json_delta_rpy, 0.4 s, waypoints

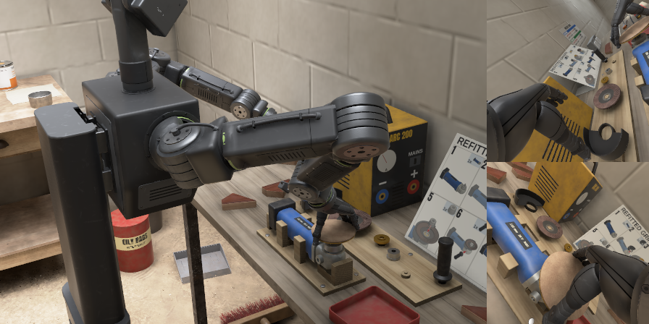R 420 -158 109, -2 -1 -100, 97 25 -2, 81, tips 14 -16 101, 18 97 100, 3 91 104, -11 89 102, -23 84 88. L 529 161 169, 31 -22 -92, -57 74 -37, 81, tips 13 10 103, 18 -89 104, 3 -90 105, -11 -90 102, -24 -88 86. Base. Camera -284 -1181 856, 39 82 -41, 89 -45 -5

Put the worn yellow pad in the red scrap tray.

{"right": {"position": {"x": -1.8, "y": -3.1, "z": -1.3}, "rotation": {"roll": 0.1, "pitch": 0.3, "yaw": 37.2}, "thumb": {"thumb_x": -5.0, "thumb_y": 15.0, "thumb_z": 3.0}, "index": {"index_x": -0.5, "index_y": -12.8, "index_z": 4.9}, "middle": {"middle_x": 0.4, "middle_y": -4.6, "middle_z": 1.0}, "ring": {"ring_x": 0.2, "ring_y": -3.3, "ring_z": 0.9}, "little": {"little_x": -0.6, "little_y": 2.5, "little_z": -1.6}}, "left": {"position": {"x": 0.8, "y": 0.4, "z": -0.5}}, "base": {"forward": -0.1, "left": -0.1, "turn_left": 0.0}}
